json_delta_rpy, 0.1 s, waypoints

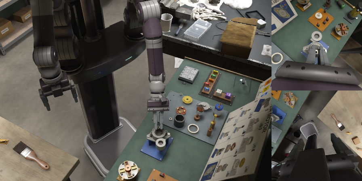R 283 -332 354, 0 0 -100, -26 -97 0, 94. L 472 -6 124, 50 -36 -79, -58 -82 0, 14. Base. Camera 1002 -486 1119, -56 39 -73, 60 80 -4

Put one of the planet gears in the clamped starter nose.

{"right": {"position": {"x": 0.1, "y": 0.3, "z": 0.0}, "rotation": {"roll": -0.1, "pitch": -0.1, "yaw": 0.8}}, "left": {"position": {"x": -0.1, "y": 1.9, "z": -2.0}, "rotation": {"roll": -0.1, "pitch": -0.2, "yaw": -0.1}, "grip": 0.12}, "base": {"forward": 0.0, "left": -0.1, "turn_left": 0.0}}
